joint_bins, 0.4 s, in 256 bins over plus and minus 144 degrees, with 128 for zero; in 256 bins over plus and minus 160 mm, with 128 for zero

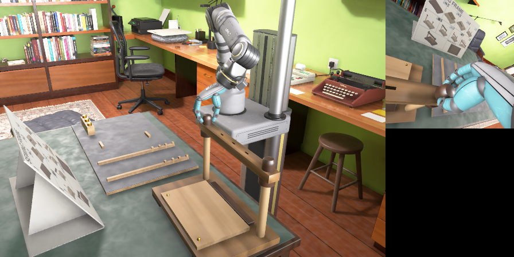R joints -16 23 52 96 -53 84 116, 359 302 246, -1 2 -100, 82 -58 -2, 22, tips 12 23 104, 20 57 105, 5 57 105. Torso joints 592. Base. Camera 830 1055 620, -44 -79 -42, -87 49 0

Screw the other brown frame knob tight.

124 132 125 121 131 134 136 73 126 115 132 129 136 130 128 135 130 128 128 128 128
